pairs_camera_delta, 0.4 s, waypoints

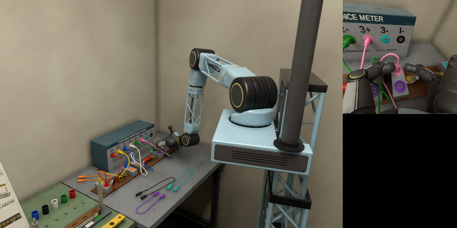R -68 184 1798, -65 13 75, 71 -27 65, 21, tips 0 -24 157, 30 125 157, 0 20 160, -30 125 157. Base. Camera 832, 1 -95 -32

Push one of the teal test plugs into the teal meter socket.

position x=+35 y=+2 z=-84 rotation rx=-12.3 ry=+11.7 rz=-19.5 grip=-2 thumb thumb_x=+0 thumb_y=+2 thumb_z=+0 index index_x=+0 index_y=+0 index_z=+0 middle middle_x=+0 middle_y=+0 middle_z=+0 ring ring_x=+0 ring_y=-1 ring_z=+0 | base forward=+0 left=+0 turn_left=+0.0
